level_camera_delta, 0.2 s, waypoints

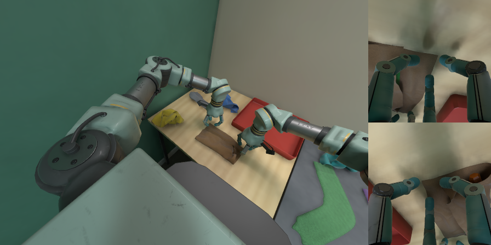R 308 571 300, 1 100 -1, -100 1 10, 40, tips 0 -28 147, 24 14 146, -24 14 147. L 161 567 467, 0 100 0, -3 0 100, 39, tips 0 28 147, 24 -14 146, -24 -14 146. Base. Camera 598, 0 77 64, 100 0 0

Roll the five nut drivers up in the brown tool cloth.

R500508500500499500501t500500500i500500500m500500500 L498511500500500500499t500500500i500500500m500500500 B500500500
